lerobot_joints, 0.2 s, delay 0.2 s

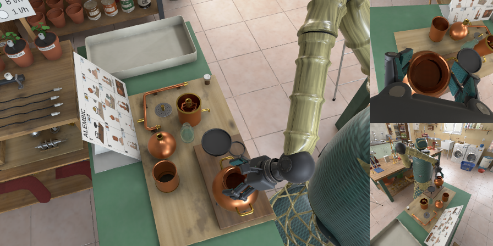R joints 139 -7 89 123 90 69 111, 356 329 1008, 55 27 -79, 43 -90 0, 89. Torso joints 471. Camera 197 649 1903, 39 -36 -85, -75 -66 -6
{"j1.pos": 138.5, "j2.pos": -6.6, "j3.pos": 89.4, "j4.pos": 123.1, "j5.pos": 89.8, "j6.pos": 69.1, "j7.pos": 110.9, "grip.pos": 79, "t1.pos": 470.7}

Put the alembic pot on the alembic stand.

{"j1.pos": 138.5, "j2.pos": -6.7, "j3.pos": 89.3, "j4.pos": 123.1, "j5.pos": 89.7, "j6.pos": 69.2, "j7.pos": 111.3, "grip.pos": 100, "t1.pos": 470.6}
